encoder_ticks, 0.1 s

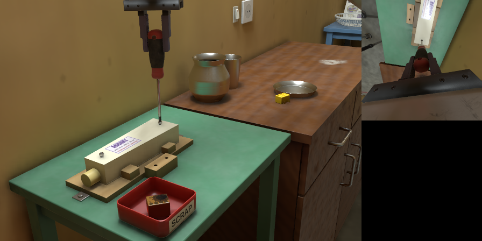R joints 31 115 -83 86 -65 98 124, 748 145 1012, -1 0 -100, 91 41 -1, 31. Torso joints 535. Base. Camera 243 770 1179, 54 -75 -39, -82 -57 -3
2404,3357,1101,3029,1308,3165,3460,31,535,0,0,2048

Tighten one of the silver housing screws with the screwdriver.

2406,3363,1088,3036,1316,3149,3807,21,535,0,0,2048
